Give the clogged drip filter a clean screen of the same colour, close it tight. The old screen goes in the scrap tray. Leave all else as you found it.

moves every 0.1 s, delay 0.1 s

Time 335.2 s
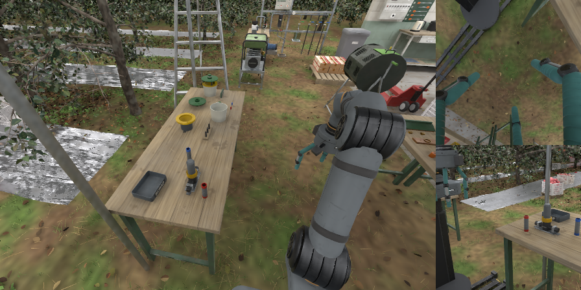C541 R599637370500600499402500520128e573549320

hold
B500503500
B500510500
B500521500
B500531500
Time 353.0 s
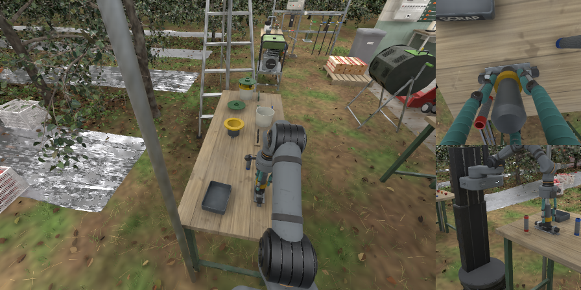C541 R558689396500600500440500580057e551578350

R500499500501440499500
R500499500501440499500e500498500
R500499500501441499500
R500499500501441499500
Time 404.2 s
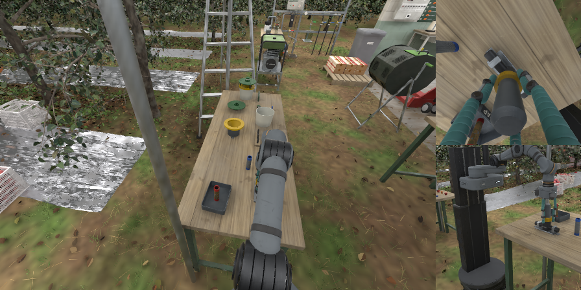C541 R558690396500600499597500477057e543590345

hold
R500499500501500500500
R500499500501500500510
R500499500501498500500
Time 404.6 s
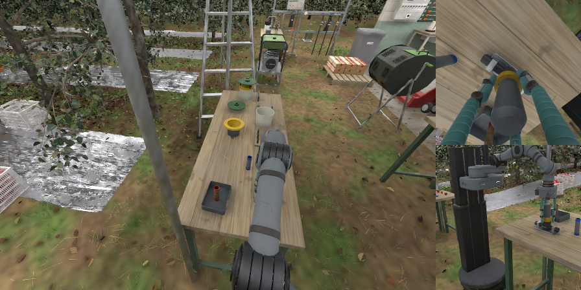C541 R558690396500600499594500466057e542591345

R500499500501492500500
R500500501500473500500
R500501501500453500500
R500501500500443500500
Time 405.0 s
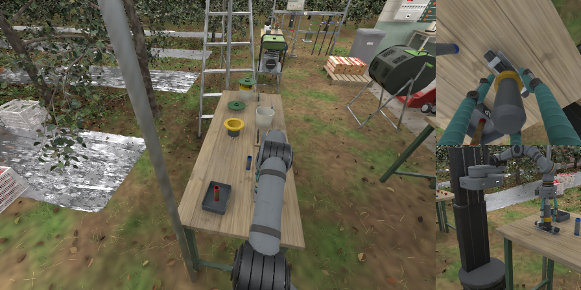C541 R558690396500600500600500504067e543589345

R500500500500441500500
R500499500501441499500
R500500500501441499500
R500500500500442500500
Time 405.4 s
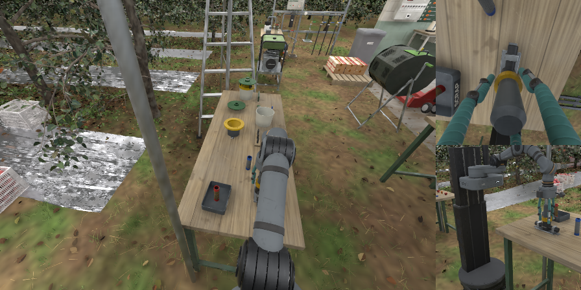C541 R558690396500600500569500573067e544587346

R501500500500442500500e504497502
R500500500500442500500
R499500500500441499500
R500500500500441499500
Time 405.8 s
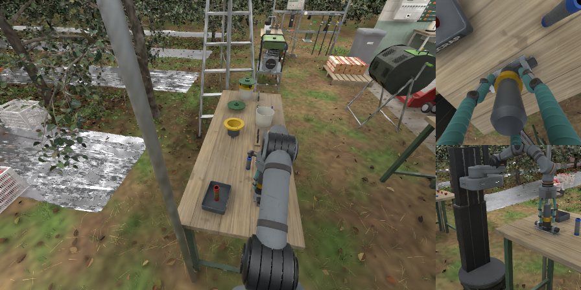C541 R558689396500600500477500597067e545584348

R501500500500441500500
R501500500500441500500
R500500500500442500500
R499500500500442500500
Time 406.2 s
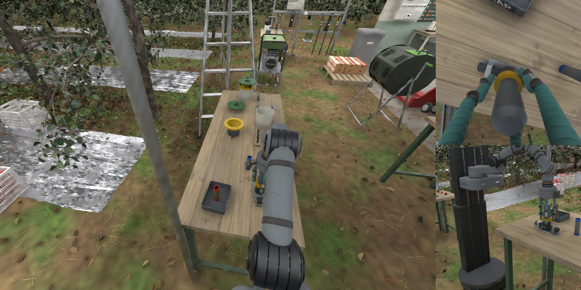C541 R558689396500600500411500545067e547581349

R499500500500441499500
R500500500500441499500
R500499500500441500500
R501500500500442500500e503499501
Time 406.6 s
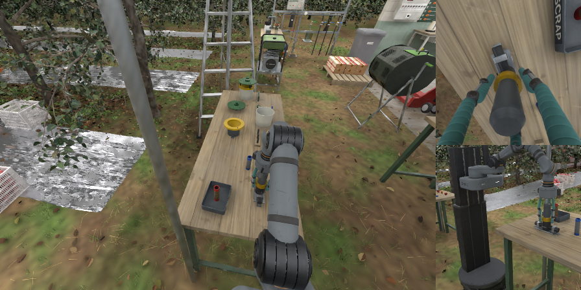C541 R558689396500600500405500469067e548580350

R501500500500442500500
R499500500500442499500
R499500500500445499480
R500501500500464500500
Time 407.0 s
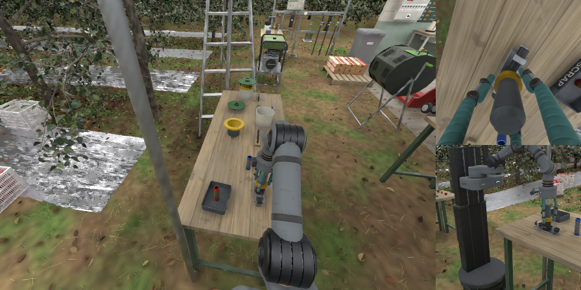C541 R558690396500600500471500404066e550578350

R501500500500489500500
R500500500500520500500
R500500500500546501500
R500500500500559501500
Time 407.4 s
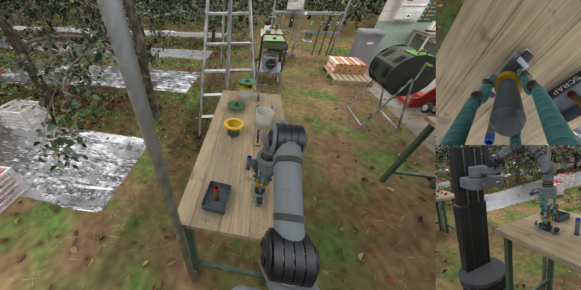C541 R558690396500600500451500413057e550579350

R500500500500560501500
R500500500500560501500
R500500500500560501500
R500500500500559501500
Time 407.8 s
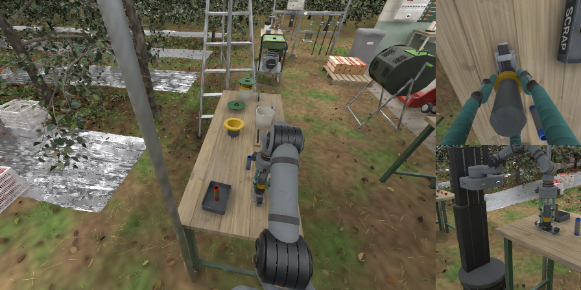C541 R558690396501600500404501473057e549580350

R500500500500559501500e495506496
R500500500501560501500
R500500500501560501500
R500500500501560502500
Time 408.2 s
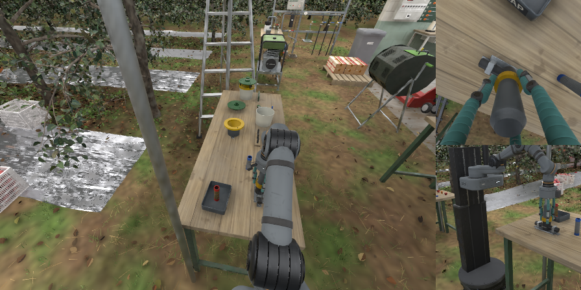C541 R558690396501600499419501558057e547582349

R500500500501559501500
R500500500501559501500
R500500500501560501500
R500500500501560501500
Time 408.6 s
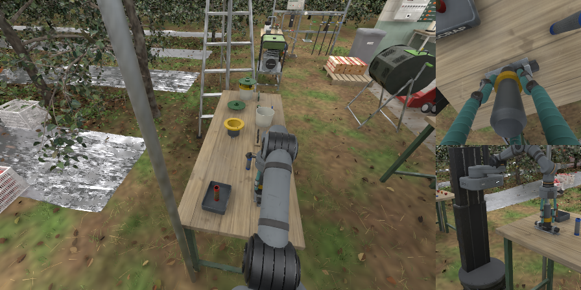C541 R558690396501600499494501600057e545584348

R500500500501559501500e496507494
R500500500501560501500
R500500500501560501500
R500500500501559501500
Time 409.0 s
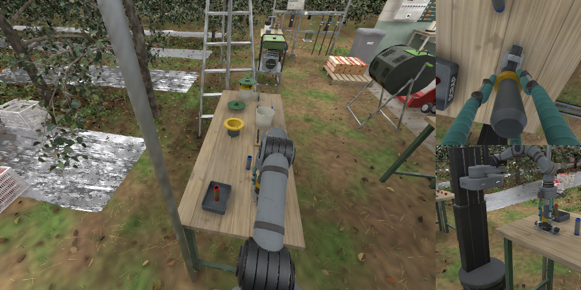C541 R558690396500600499581500558057e544588346

R500500500501559501500
R500500500501560501500
R500500500501556501500
R500500500501536500500
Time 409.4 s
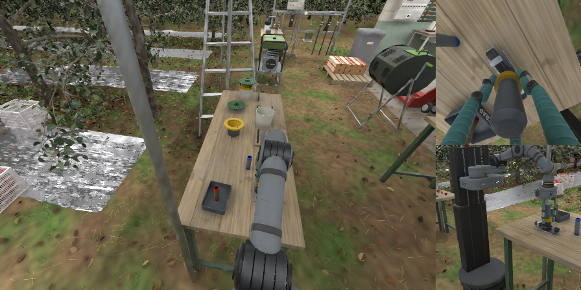C541 R558690396500600499599500484057e543590346

hold
hold
hold
R500500500501498500510
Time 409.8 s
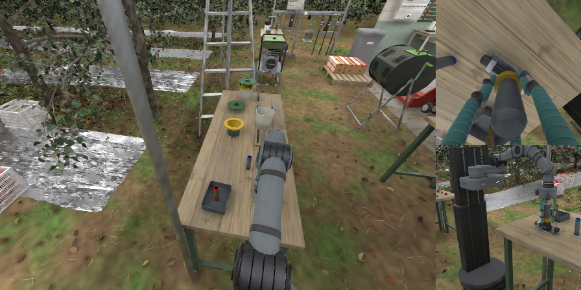C541 R558690396500600499593499464057e543591345

R500500500501493500500
R499499500501474500500
R499499501501455500500
R500500501501447500500
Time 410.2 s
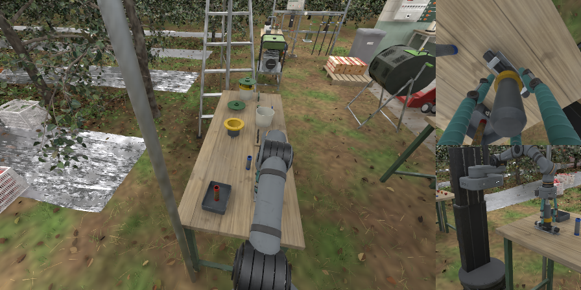C541 R558690396500600500600500501067e543589346

R501501500500446500500e502497500
R500500500500446499500
R500500500500446499500
R500500500500446500500
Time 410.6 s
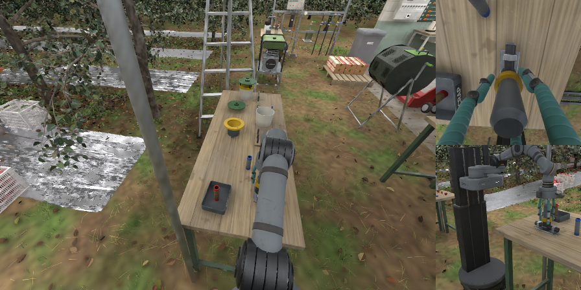C541 R558690396500600500568500573067e544587347

R500500500500446500500
R500500500501446500500
R500500500500445500500
R500500500500446499500
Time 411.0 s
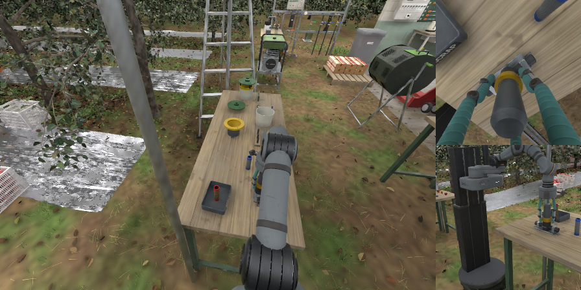C541 R558690396500600500503500600067e545585347

R500500500500446499500
R500500500500446500500
R500500500500446500500
R501500500500445500500
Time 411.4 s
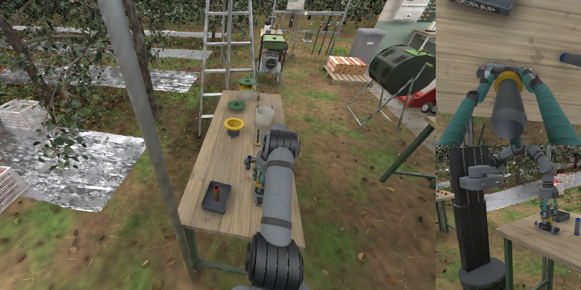C541 R558690396500600500430500571067e546583349

R500500500500446500500
R500500500500446500500e502498500
R500500500500446499500
R500500500500447499500
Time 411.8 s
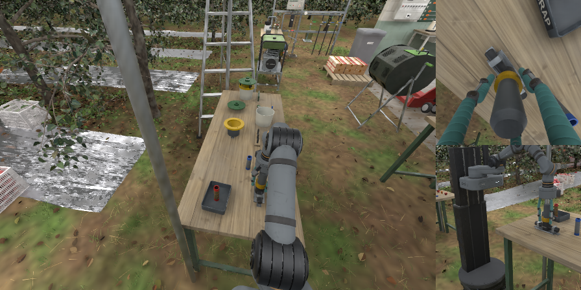C541 R558690396500600500401500488067e548581349

R500500500500445500500
R501500500500446500500
R500499500500449500480
R499500499500467500500
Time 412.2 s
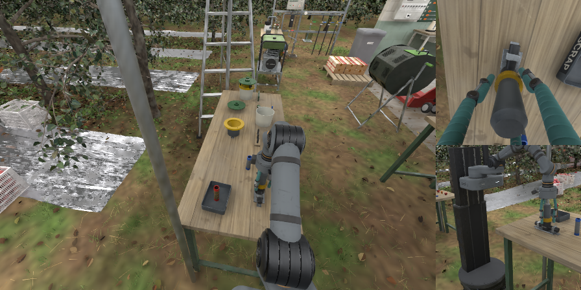C541 R558690396500600500433500426067e549579350

R500500500500489500500
R500500500500519500500
R500500500500544500500
R500500500500555500500
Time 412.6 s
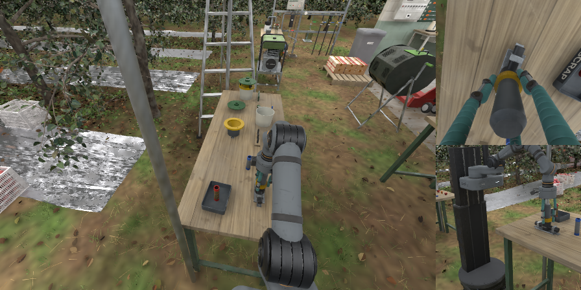C541 R558690396500600500425500434057e549579350

R500500500500556501500
R500500500500556501500
R500500500500556501500e495507498
R500500500500556501500
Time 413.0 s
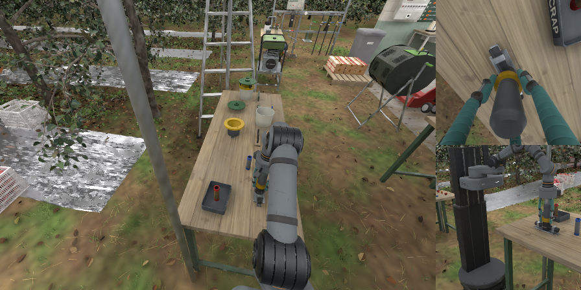C541 R558690396501600500400501501057e548580350

R500500500500557501500
R500500500500556501500
R500500500500555501500
R500500500501555502500
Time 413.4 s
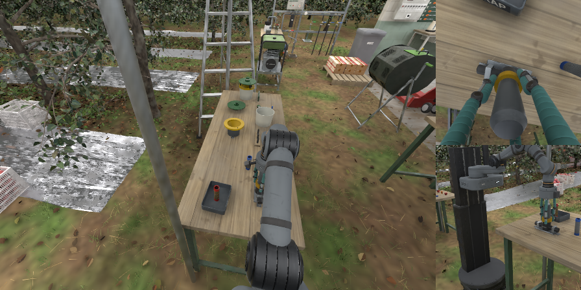C541 R558690396501600500442501581057e546583348

R500500500501556502500
R500500500501556501500
R500500500500556502500
R500500500501556502500e498508496
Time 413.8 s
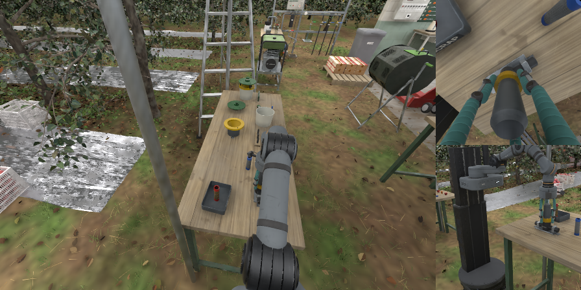C541 R558690396501600500511500599057e545585348

R500500500501555501500
R500500500501550501500
R500500500501545501500
R500500500501539501500
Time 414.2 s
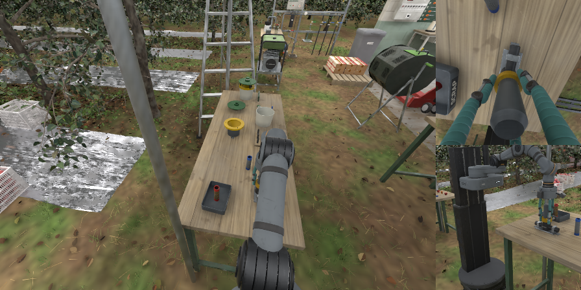C541 R558691396501600499577500564057e543588347

R500500500501535501500
R500500500501522500500
R500500500
hold
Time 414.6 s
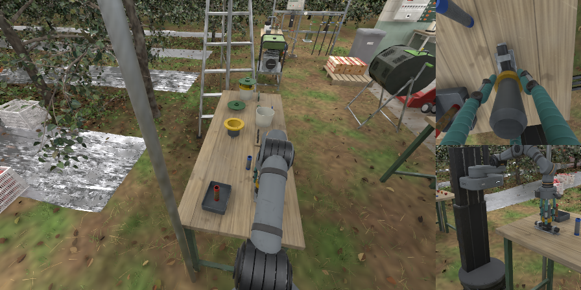C541 R558691396500600500595500532057e543589346

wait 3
R501501500
hold
hold
R501501500500502500510
hold
